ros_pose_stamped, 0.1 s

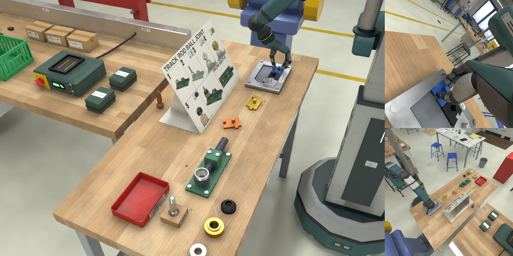R 22 483 40, -11 -5 -99, 24 -97 2, 19, tips 15 30 124, 24 64 125, 6 64 125. Base. Camera -1433 243 961, 67 32 -67, 40 -92 -4
pose: {position: {x: 0.0224, y: 0.4831, z: 0.0405}, orientation: {x: 0.991, y: 0.120, z: -0.055, w: 0.017}}
gripper: {position: 0.0194}
thumb: {thumb_x: 0.0153, thumb_y: 0.0296, thumb_z: 0.1243}
index: {index_x: 0.0237, index_y: 0.0640, index_z: 0.1252}
middle: {middle_x: 0.0060, middle_y: 0.0640, middle_z: 0.1253}
base: {forward: 0.0000, left: 0.0000, turn_left: 0.000}

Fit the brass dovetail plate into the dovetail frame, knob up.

pose: {position: {x: 0.0224, y: 0.4834, z: 0.0562}, orientation: {x: 0.991, y: 0.120, z: -0.055, w: 0.017}}
gripper: {position: 0.0248}
thumb: {thumb_x: 0.0152, thumb_y: 0.0265, thumb_z: 0.1244}
index: {index_x: 0.0235, index_y: 0.0666, index_z: 0.1253}
middle: {middle_x: 0.0060, middle_y: 0.0665, middle_z: 0.1252}
base: {forward: -0.0001, left: 0.0000, turn_left: 0.000}
